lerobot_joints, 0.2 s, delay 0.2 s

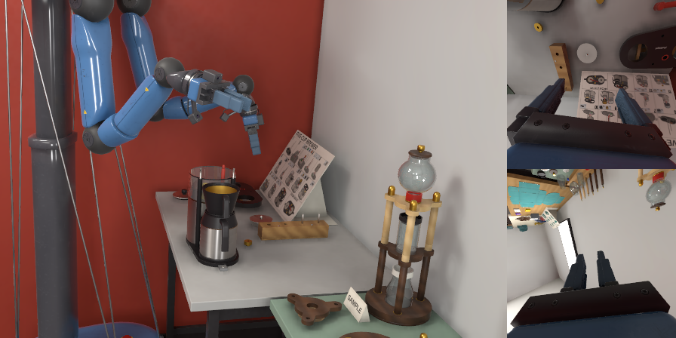R joints 30 -1 138 0 -59 0, 508 -463 546, 85 -49 -21, 50 87 0, 23. L joints 1 6 108 0 -100 6, 516 224 276, 25 0 -97, -13 99 -3, 94. Torso joints 845. Base. Camera 605 -1804 781, -4 96 -28, 100 6 7
{"right_j1.pos": 30.1, "right_j2.pos": -0.8, "right_j3.pos": 137.6, "right_j4.pos": 0.3, "right_j5.pos": -58.7, "right_j6.pos": -0.2, "right_grip.pos": 25, "left_j1.pos": 1.1, "left_j2.pos": 6.3, "left_j3.pos": 108.4, "left_j4.pos": 0.1, "left_j5.pos": -100.2, "left_j6.pos": 6.4, "left_grip.pos": 100, "t1.pos": 845.0, "forward.pos": 0.0, "left.pos": 0.0, "turn_left.pos": 0.0}

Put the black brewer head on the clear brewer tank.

{"right_j1.pos": 30.2, "right_j2.pos": -0.8, "right_j3.pos": 137.7, "right_j4.pos": 0.4, "right_j5.pos": -58.7, "right_j6.pos": -0.3, "right_grip.pos": 25, "left_j1.pos": 4.8, "left_j2.pos": 5.3, "left_j3.pos": 105.5, "left_j4.pos": 0.4, "left_j5.pos": -98.0, "left_j6.pos": 5.2, "left_grip.pos": 100, "t1.pos": 845.0, "forward.pos": -0.3, "left.pos": -0.2, "turn_left.pos": 0.0}
